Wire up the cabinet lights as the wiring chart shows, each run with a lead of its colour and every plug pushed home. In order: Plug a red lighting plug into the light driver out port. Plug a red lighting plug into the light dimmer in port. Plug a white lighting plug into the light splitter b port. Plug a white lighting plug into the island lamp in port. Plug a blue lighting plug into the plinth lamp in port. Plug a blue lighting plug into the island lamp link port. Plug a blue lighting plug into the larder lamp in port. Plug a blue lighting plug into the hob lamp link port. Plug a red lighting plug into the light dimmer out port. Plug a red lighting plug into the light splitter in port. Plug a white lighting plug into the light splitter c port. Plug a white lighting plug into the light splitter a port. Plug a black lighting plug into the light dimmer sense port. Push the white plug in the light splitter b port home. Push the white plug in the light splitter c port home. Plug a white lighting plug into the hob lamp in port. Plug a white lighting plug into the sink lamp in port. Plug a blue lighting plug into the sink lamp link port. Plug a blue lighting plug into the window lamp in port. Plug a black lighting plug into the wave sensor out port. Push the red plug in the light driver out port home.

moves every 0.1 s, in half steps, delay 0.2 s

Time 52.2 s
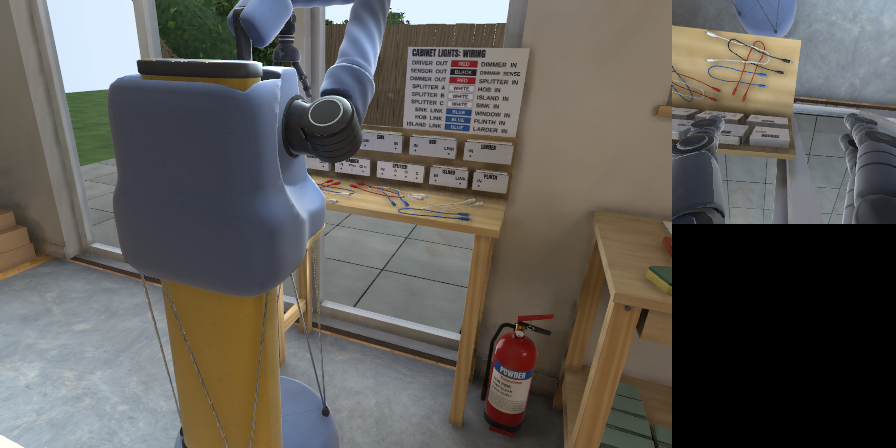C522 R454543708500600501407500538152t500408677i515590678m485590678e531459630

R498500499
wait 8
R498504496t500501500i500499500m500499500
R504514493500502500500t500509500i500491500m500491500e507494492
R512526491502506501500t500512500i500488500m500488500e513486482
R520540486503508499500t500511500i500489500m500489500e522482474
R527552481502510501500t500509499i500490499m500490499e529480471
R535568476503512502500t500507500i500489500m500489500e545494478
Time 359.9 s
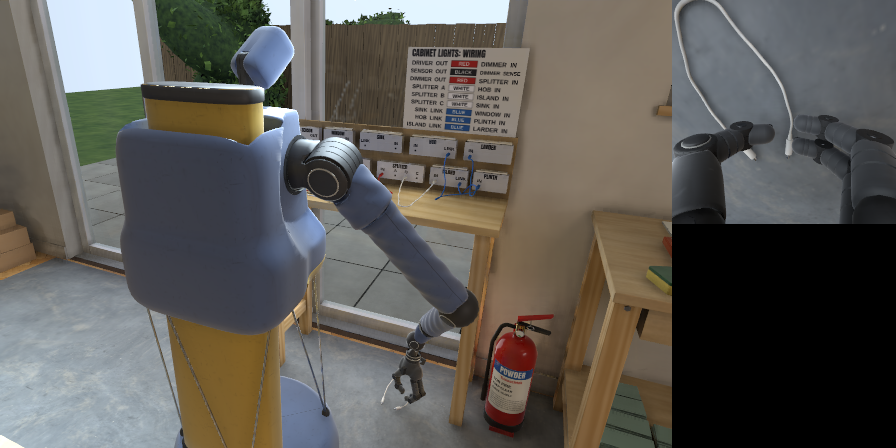C522 R579837611491599494558500418021t500477658i515520660m485521660e594681532

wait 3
R499500497
R497502494
R496504491
R497504489
R497504489
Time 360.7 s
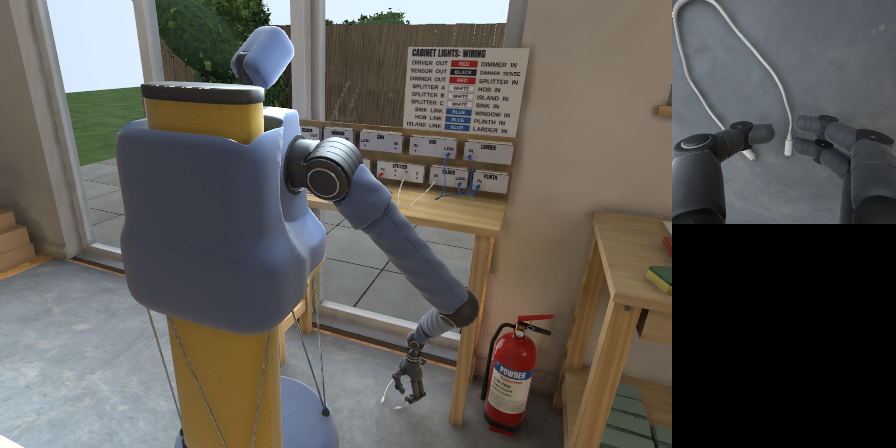C522 R579838611491599494558500418021t500477658i515520660m485521660e593681532

R494504490
R494504490
R496504491
R496504491
R495506492
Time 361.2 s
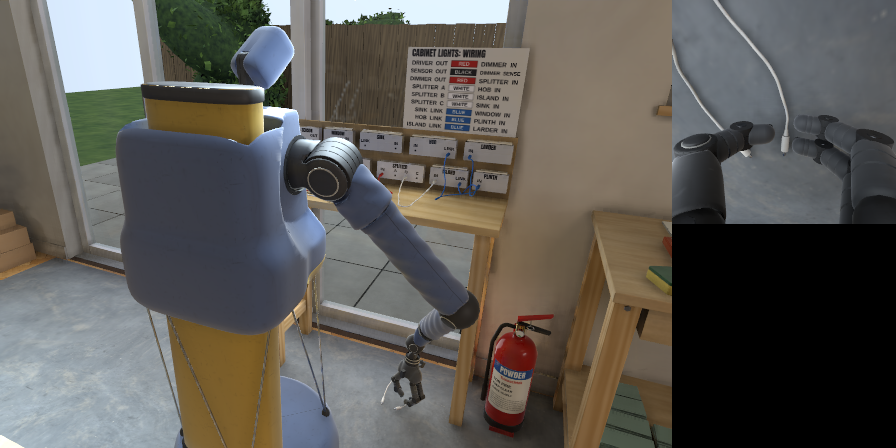C522 R578839608491599494558500418021t500477658i515520660m485521660e594681530

R495508492
R494510494
R492510493
R491508495
R493508496
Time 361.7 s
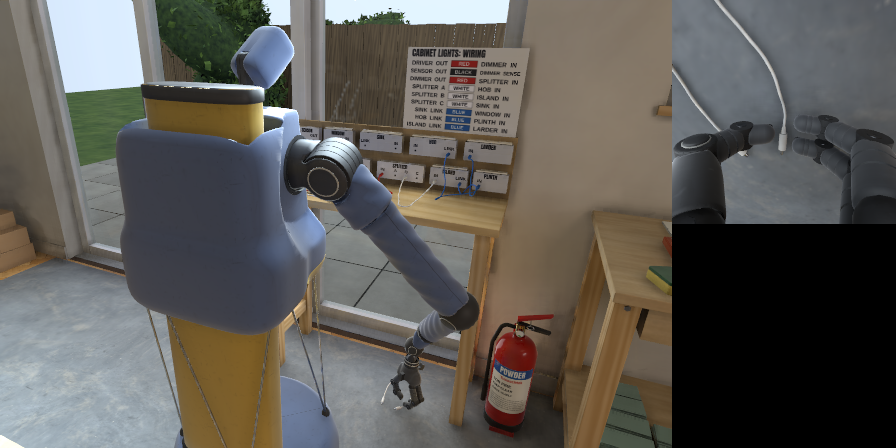C522 R577841606491599494558500418021t500477658i515520660m485521660e593682529

R495510497
R494510494
R494508494
R496506495
R497506498
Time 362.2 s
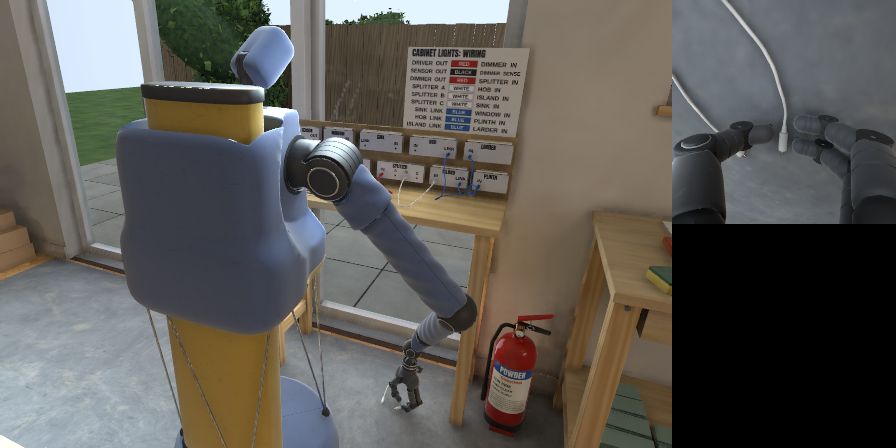C522 R575843605491599494558500418021t500477658i515520660m485521660e591683529

R497506498
R497506498
R497504498
R497504498
R498506496
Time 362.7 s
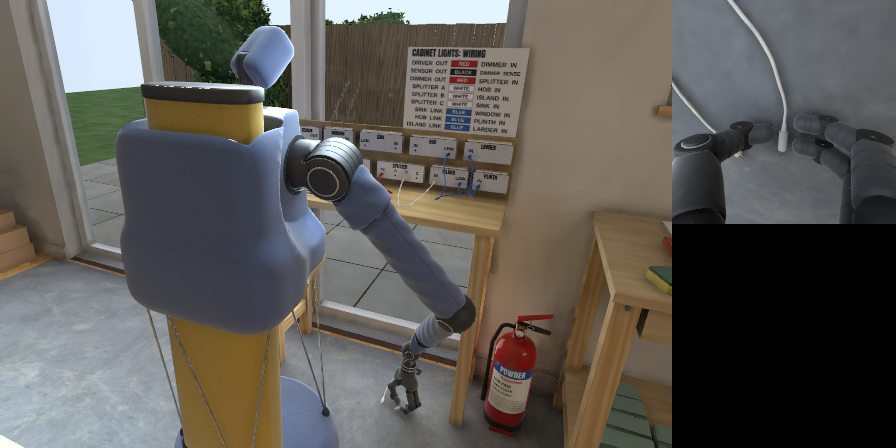C522 R574845604491599494558500418021t500477658i515520660m485521660e591684529

R498506496
R497506498
R497506498
R495506497
R495504497
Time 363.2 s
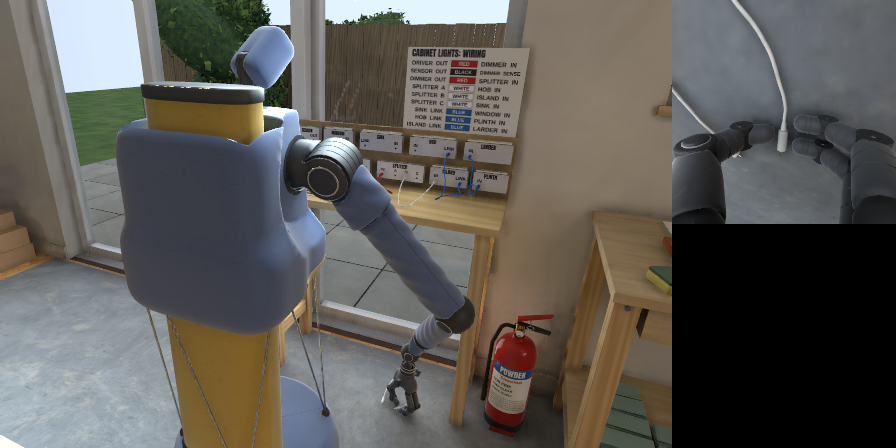C522 R573846603491599494558500418021t500477658i515520660m485521660e590684529

R495506497
R502500501i500501501
hold
R502500501i500502502
Ri500501501
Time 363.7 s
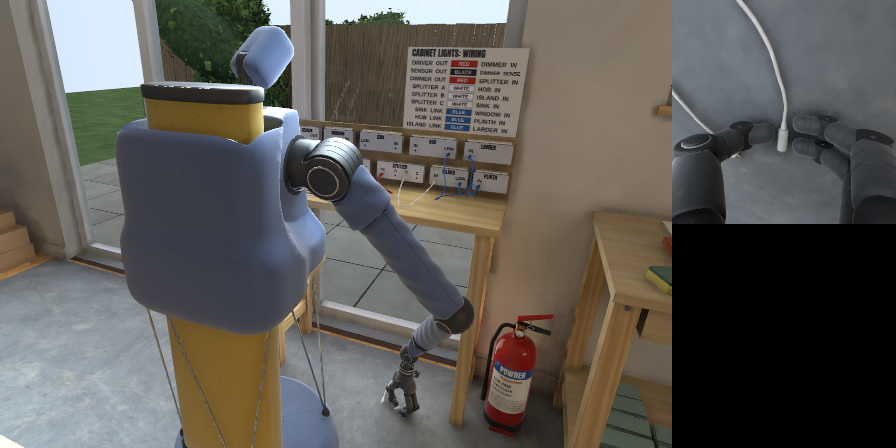C522 R573846603492599494558500418020t500477658i515520660m485521660e590684529

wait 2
Rt500505500i500496501m500495500
R497502498
Ri500495500
R497502498t500503500i500495500m500495500
Rt500503500i500495500m500495500
Rt500503500
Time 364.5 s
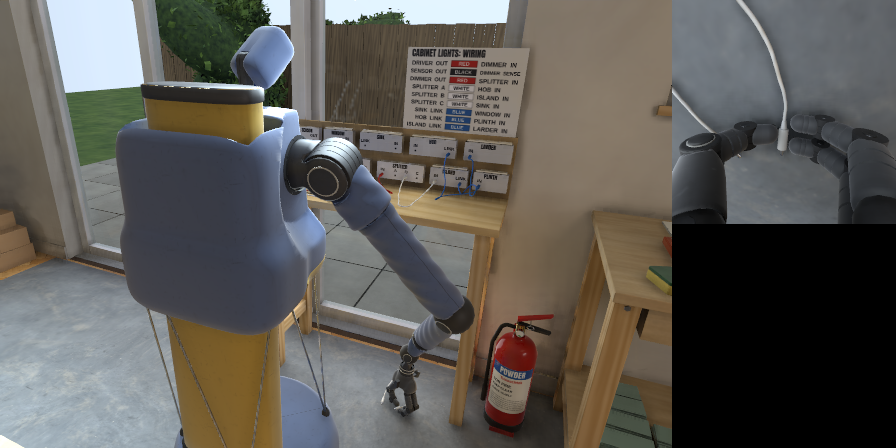C522 R572846602492599494558500418010t500482658i515515659m485516660e590684529

Rt500499500i500496501m500495500
Ri500496501m500501500
Rt500502499i500499500m500499499
Rt500506497i500499499m500498498
Rt500509496i500498498m500494497
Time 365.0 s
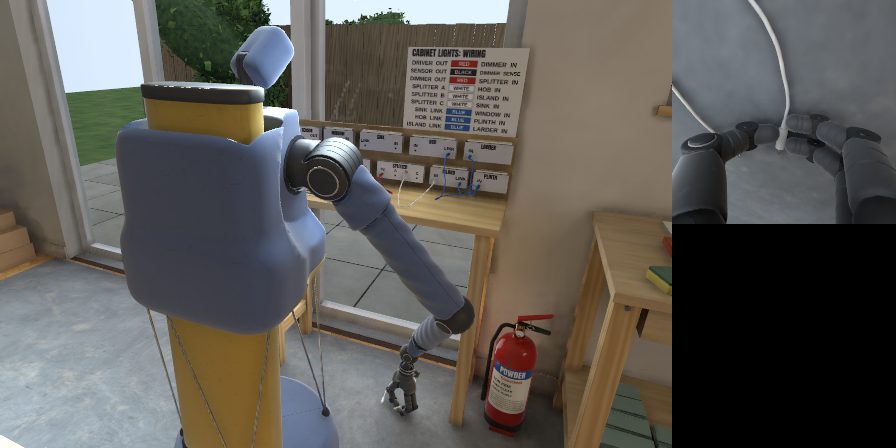C522 R572846602492599494558500418006t500482659i515510660m485513660e590684529

R500502500t500507496i500497498
Ri500496498m500493497
Rt500506497i500495498
hold
R500500500t500509496i500493497m500492496
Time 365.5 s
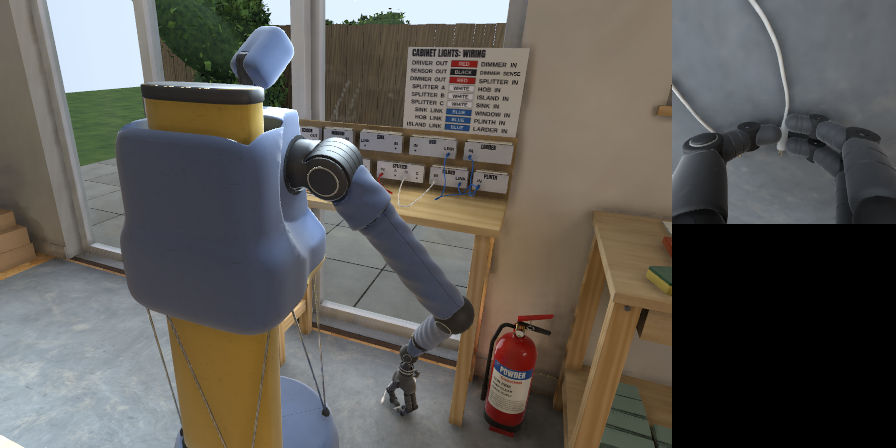C522 R572846602492599494558500418003t500486657i515510659m485512660e590684529

R500494500t500513493i500490495m500488494
R500484500i500490494
R501474498i500489494m500487494
R500464493t500513492
R498452483m500487493
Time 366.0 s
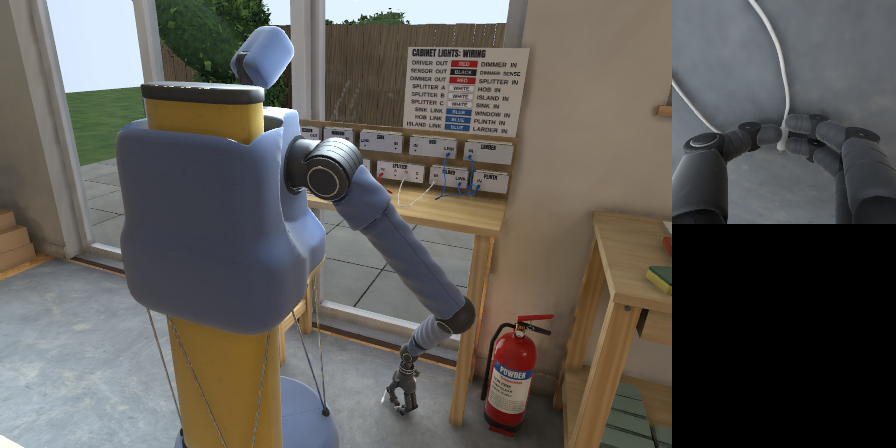C522 R572843602492599494558500418002t500486658i515510660m485512660e592683527

R498442468
R495432453
R493428440
R493428433
R491430425
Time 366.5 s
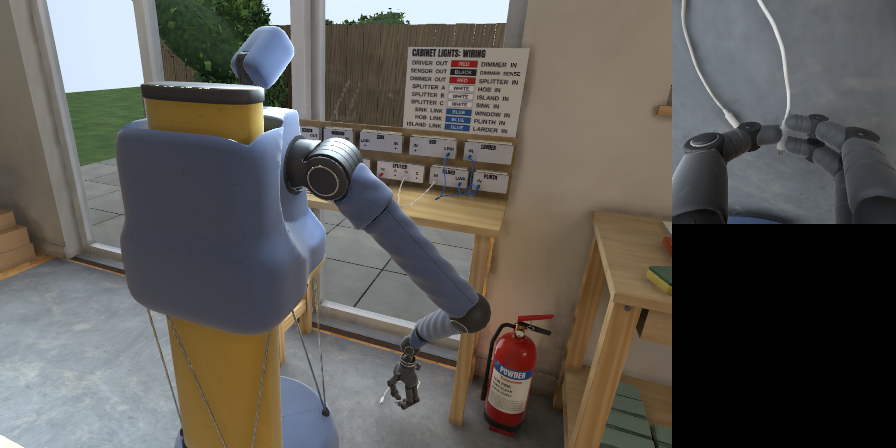C522 R571829595492600494558500418002t500486658i515510660m485512660e601673515

R491438420e533442429
R490446418
R491456416
R493466422
R493474433
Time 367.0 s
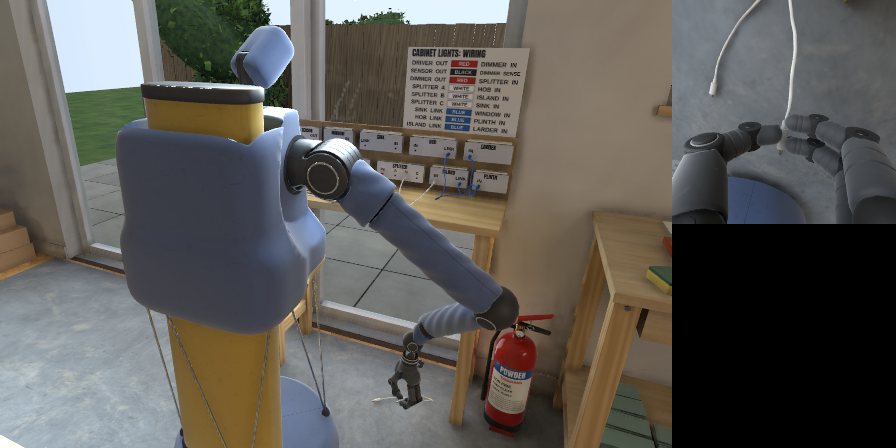C522 R569812574492600494558500418002t500486658i515510660m485512660e610657497

R493480449
R496486460
R498490476
R500496488
R499500497
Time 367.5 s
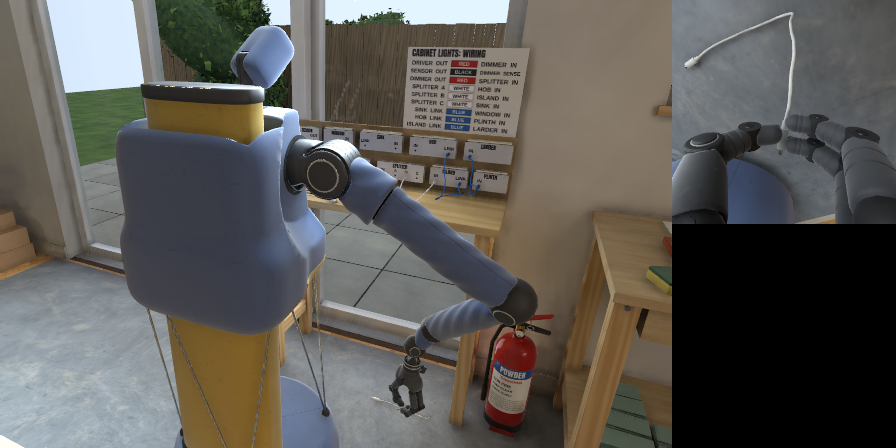C522 R568806560492599494558500418002t500486658i515510660m485512660e614648490

hold
hold
R500500500
R500496500
R500490500e499488497
R500482500e499480497
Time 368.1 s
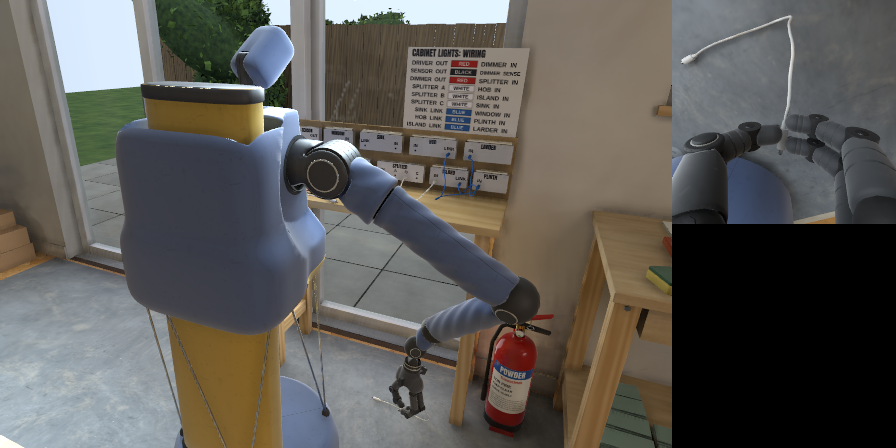C522 R567806559491599494558500418002t500486658i515510660m485512660e614648489

R500476500e500474500
R498472499e500470500
R500466500e500462500
R500458500e500456500
R500452500e501452498
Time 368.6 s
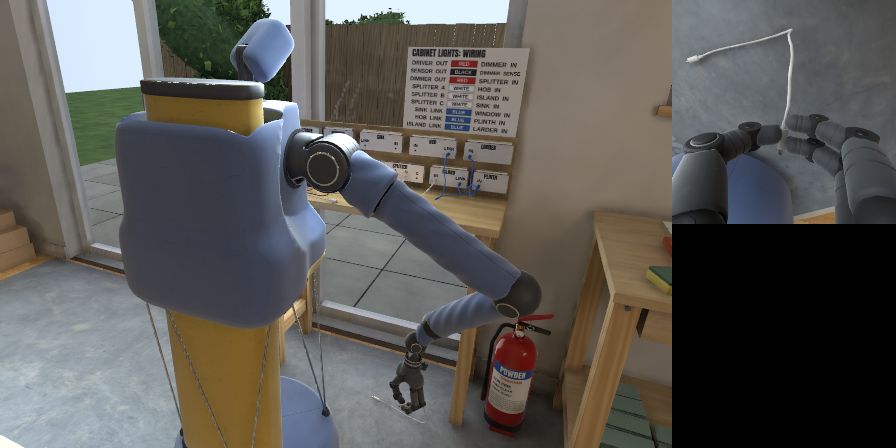C522 R567798559491599494558500418002t500486658i515510660m485512660e614641489

R498448499e504450498
R498448499e504450498
R499452502e503452499
R499456502e500454500
R500456500e500454500
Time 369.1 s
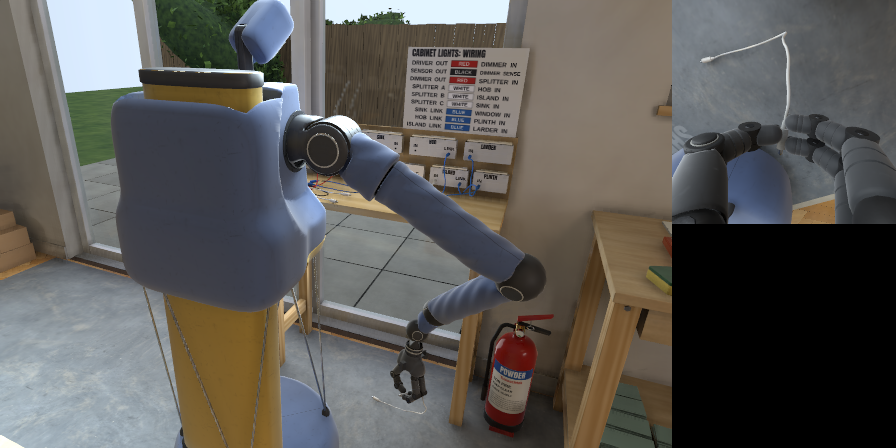C522 R568786559492599494558500418002t500486658i515510660m485512660e614628489

R498456499e501454498
R498456499e501454498
R498458499e501456498
R500458500e500456500
R500458500e500454500
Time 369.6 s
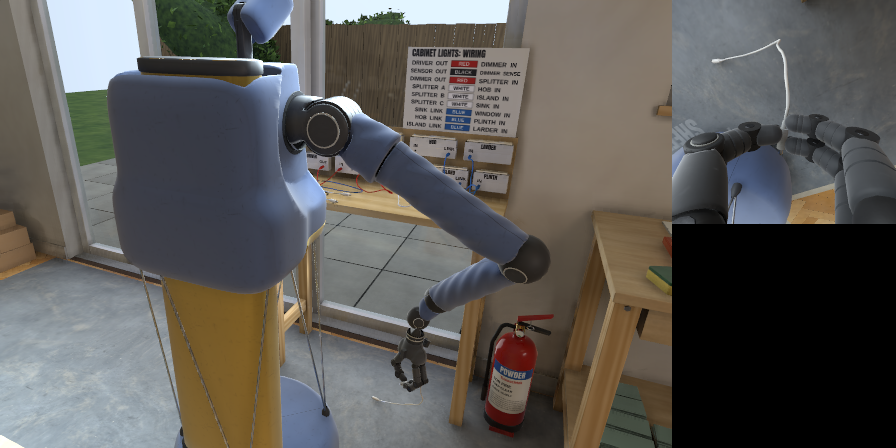C522 R567774559492599494558500418002t500486658i515510660m485512660e614616489

R500456500e500454500
R500456500e501454498
R498456499e501454498
R497458501e500454500
R499456502e500454500
